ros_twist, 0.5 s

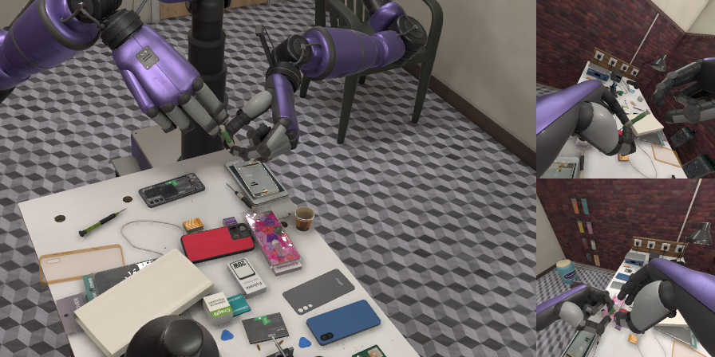R 745 -337 321, -3 55 -84, 100 3 -1, 32, tips 26 51 218, 42 109 220, 11 109 219, -17 71 115, -37 68 104. L 752 -284 206, 9 -89 -44, -99 -11 2, 0, tips 28 -62 195, 32 -95 198, 12 -79 109, -18 -75 98, -39 -73 89. Camera 1810 -852 1126, -65 42 -64, 48 87 8

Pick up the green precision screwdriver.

right_twist: {linear: {x: 0.013, y: 0.001, z: 0.007}, angular: {x: -0.16, y: 0.00, z: 0.13}}
right_gripper: {position: 0.028}
right_thumb: {thumb_x: 0.000, thumb_y: 0.003, thumb_z: 0.000}
right_index: {index_x: 0.000, index_y: 0.002, index_z: 0.000}
right_middle: {middle_x: 0.000, middle_y: 0.001, middle_z: -0.001}
right_ring: {ring_x: 0.000, ring_y: -0.001, ring_z: 0.003}
right_little: {little_x: 0.001, little_y: 0.000, little_z: 0.000}
left_twist: {linear: {x: 0.001, y: 0.000, z: -0.002}, angular: {x: 0.04, y: -0.02, z: -0.04}}
left_gripper: {position: 0.000}
left_thumb: {thumb_x: 0.000, thumb_y: 0.000, thumb_z: 0.000}
left_index: {index_x: 0.000, index_y: 0.000, index_z: 0.000}
left_middle: {middle_x: 0.000, middle_y: 0.000, middle_z: 0.000}
left_ring: {ring_x: 0.000, ring_y: 0.000, ring_z: 0.000}
left_little: {little_x: 0.000, little_y: 0.000, little_z: 0.000}
